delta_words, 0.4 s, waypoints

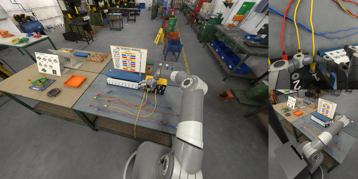R 136 778 714, -40 91 13, -88 -42 23, 0, tips 0 -13 158, 30 95 176, 0 10 161, -30 96 176. Base. Camera 890, 0 74 67, 100 0 0

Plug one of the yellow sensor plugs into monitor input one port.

R near 1 tipaway 0t500509495i500500500m500485491r500500500
